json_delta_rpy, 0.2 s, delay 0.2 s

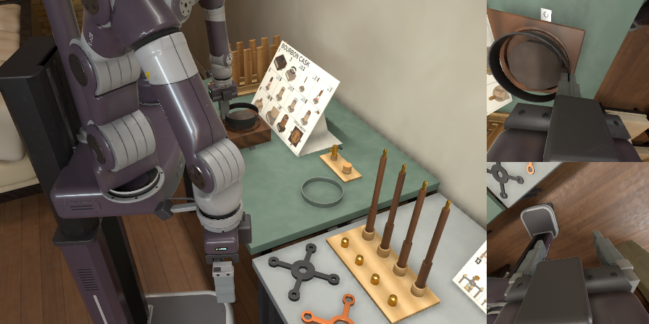R 249 -400 1109, 0 0 -100, 0 -100 0, 94. L 234 486 892, -1 -1 -100, -94 -35 1, 3. Base. Camera 284 -860 1684, 1 80 -60, 100 -4 -4

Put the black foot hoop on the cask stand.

{"left": {"position": {"x": 0.1, "y": -0.4, "z": -4.7}, "grip": 0.00}}
